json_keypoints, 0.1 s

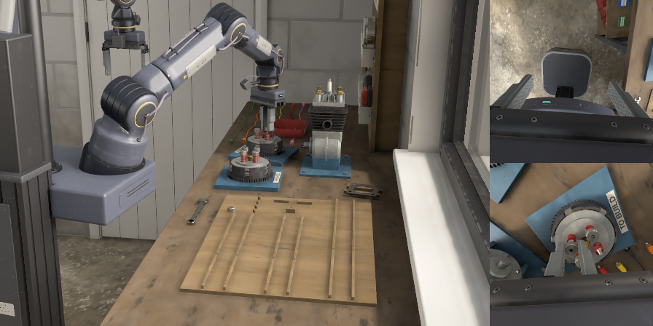R 595 -388 107, 0 0 -100, 48 88 -1, 18. L 377 -20 291, 0 0 -100, 0 -100 0, 110. Base. Camera -1390 -1011 668, 90 31 -31, 33 -94 0
{"right": {"points": [594.8, -387.5, 226.6, 585.6, -404.7, 106.7, 603.6, -371.5, 106.5]}, "left": {"points": [377.5, -20.2, 411.1, 377.2, -85.1, 291.1, 377.2, 44.9, 291.2]}, "base": [0.0, 0.0, 0.000]}

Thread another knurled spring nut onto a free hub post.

{"right": {"points": [594.3, -387.6, 219.9, 587.0, -401.3, 100.0, 601.3, -375.0, 99.9]}, "left": {"points": [377.3, -20.2, 411.1, 377.2, -85.1, 291.1, 377.2, 44.9, 291.2]}, "base": [-0.1, -0.1, 0.000]}
